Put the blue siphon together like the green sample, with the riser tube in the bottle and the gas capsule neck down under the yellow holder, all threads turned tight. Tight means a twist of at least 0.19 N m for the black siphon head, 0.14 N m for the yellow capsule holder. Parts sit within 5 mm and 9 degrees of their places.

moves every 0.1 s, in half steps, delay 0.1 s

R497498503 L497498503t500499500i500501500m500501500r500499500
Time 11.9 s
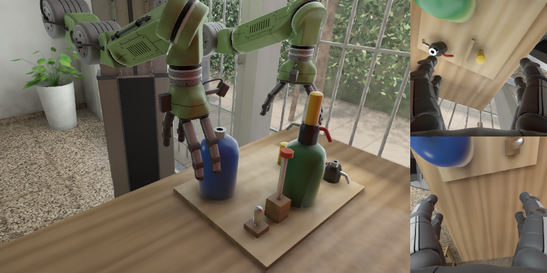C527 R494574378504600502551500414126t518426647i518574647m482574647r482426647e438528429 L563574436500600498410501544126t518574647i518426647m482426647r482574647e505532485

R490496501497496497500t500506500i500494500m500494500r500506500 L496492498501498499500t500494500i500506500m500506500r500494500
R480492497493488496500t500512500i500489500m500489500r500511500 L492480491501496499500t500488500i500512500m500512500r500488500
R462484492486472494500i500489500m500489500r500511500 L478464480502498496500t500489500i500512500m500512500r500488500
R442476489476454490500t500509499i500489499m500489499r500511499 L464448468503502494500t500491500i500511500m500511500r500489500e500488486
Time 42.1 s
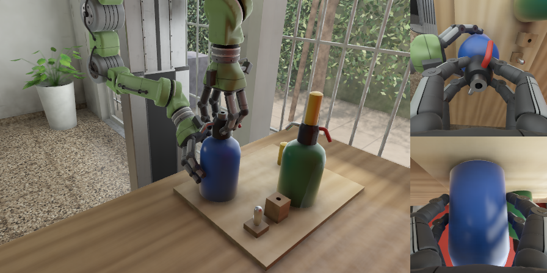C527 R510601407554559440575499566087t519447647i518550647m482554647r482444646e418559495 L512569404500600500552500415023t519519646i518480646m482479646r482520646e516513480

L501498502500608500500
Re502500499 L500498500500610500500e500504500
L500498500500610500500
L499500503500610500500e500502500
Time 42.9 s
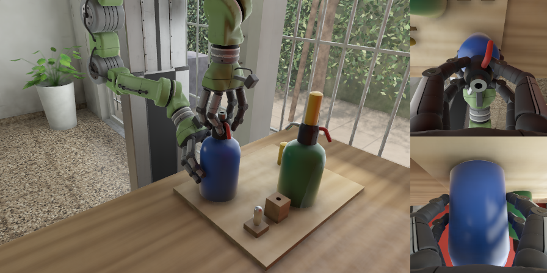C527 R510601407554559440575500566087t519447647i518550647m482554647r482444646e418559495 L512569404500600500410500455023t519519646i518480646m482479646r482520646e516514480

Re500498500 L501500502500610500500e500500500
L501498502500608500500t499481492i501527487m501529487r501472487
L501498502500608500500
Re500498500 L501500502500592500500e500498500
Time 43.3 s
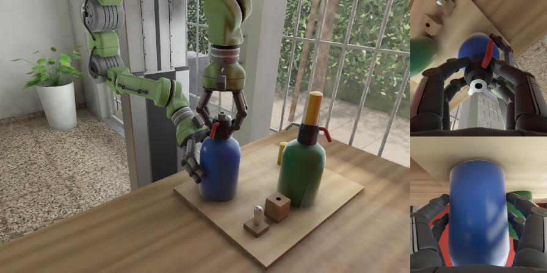C527 R510601407554559440575500566087t519447647i518550647m482554647r482444646e418559495 L512570404500600500407500536023t519519646i518480646m482479646r482521646e516512480

L501498502500548500500i501527488m501530487r501471487
L501498502500512500500t499480492i501527488m501530487r501471487
L501498502500502500500i501528488m501530487r501471487
Li501527488m501529487r501471487
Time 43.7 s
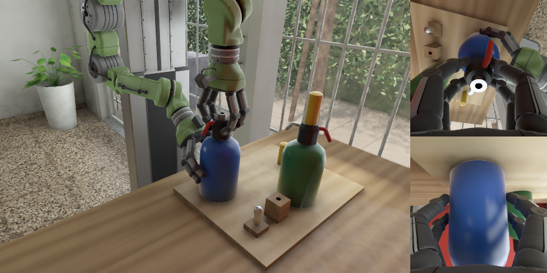C527 R510601407554559440575500566087t519447647i518550647m482554647r482444646e418558495 L512570404500600500423500564023t519519646i518480646m482479646r482521646e516513480

Li501527488m501529487r501472487
Lt499488496i501517494m501518494r501482494
Lt500498499i500503499m500503499r500497499
L501494502t500501500i500499500m500499500r500501500
L501486502t500501500i500499500m500499500r500501500
L501474502500496500500t500501500i500499500m500499500r500501500
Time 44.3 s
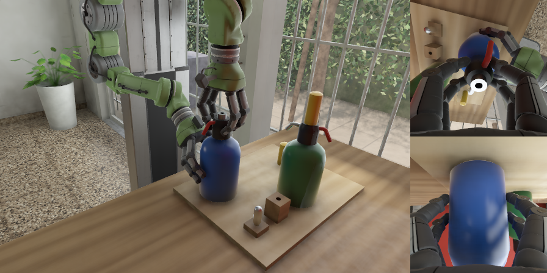C527 R510601407554559440575500566087t519447647i518550647m482554647r482444646e418558495 L512569404500600501423500564027t520522647i518478646m482477647r482523647e516512480

L501460502500488500500t500502500i500498500m500498500r500501500
L500458504500472500500t499507500i500492500m500493500r500507500
L500470504500446500500t499511500i500490500m500491500r500510500
L500484504500422500500t499508500m500493500r500508500
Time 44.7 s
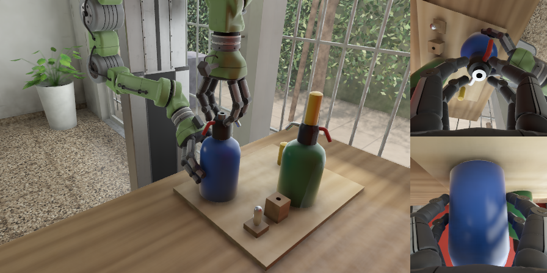C527 R510601407554559440575500566087t519447647i518550647m482554647r482444646e418558495 L512562404500600500413500550036t519526647i518474646m482473647r482527647e516509480

L501492502500406500500
L501498502500396500500
L501500502500394500500
L500500504500394500500
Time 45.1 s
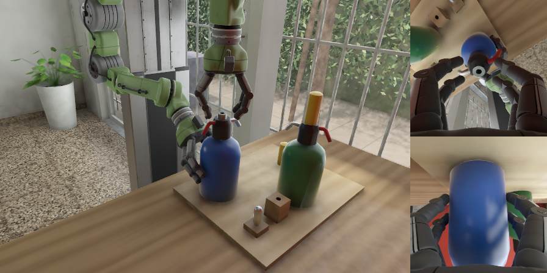C527 R510601407554559440575500566087t519447647i518550647m482554647r482444646e418558495 L512560403500600500402500480049t518532647i518468646m482468647r482533647e516513479

L500498504499396498500
L501498502499394498500
L501498502500394500500
L499498503500394500500
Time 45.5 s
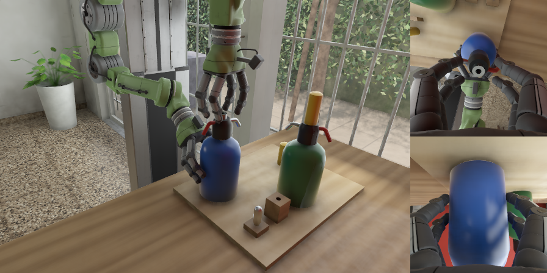C527 R510601407554559440575500566087t519447647i518550647m482554647r482444647e418558495 L512560404500600500447500415049t518532647i518468646m482468647r482533647e516518478

L499500503500396500500
Ri501488500m501486501r501519501 L502500504500396500500e501510497
Ri501488500m501486501r501519501 L502498504500394500500e499502498
Ri501488500m501486500r501519501 L499498503500396500500e500500500
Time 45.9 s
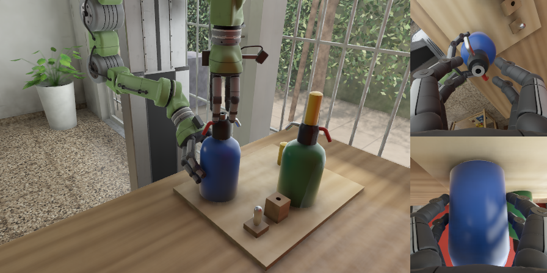C527 R510601407554559440575500566087t519447647i518550647m482554647r482444647e418558495 L512560404500600500525500403049t518532647i518468646m482468647r482533647e516520477

Ri501488500m501485500r501519501 L499498503500396500500e500500500
L501498502500394500500e500498500
L501500502500394500500e500500500
L501500502500396500500e499500498
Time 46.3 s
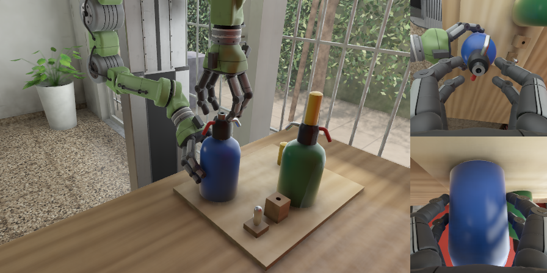C527 R510601407554559440575500566087t519447647i518550647m482554647r482444647e418558495 L512560404500600500587500451049t518532647i518468646m482468647r482533647e516520477

L502498504499394498500e499500498
L502498504499394498500e500500500
L499498503500394500500e500498500
L499498503500394500500e500498500
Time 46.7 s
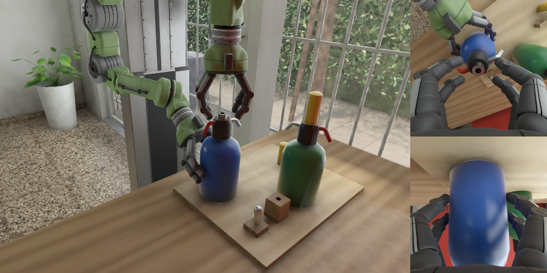C527 R510601407554559440575500566087t519447647i518550647m482554647r482444647e418558495 L512560404501600500596499528049t518532647i518468646m482468647r482533647e516520477

L499498503498396501500e500500500
L501500502498396501500e500502500
L502500504500394500500e502500499
L502502504500398500500
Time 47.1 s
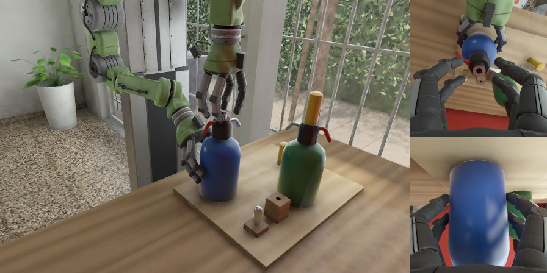C527 R510601407554559440575500566087t519447647i518550647m482554647r482444647e418558495 L512560404500600500546500589049t518532647i518468646m482468647r482533647e516520477

L499506503500406500500e502508499
L501516502500426500500
L501530502498454501500
L500538504498476501500t500495500i500504500m500505500r500495500
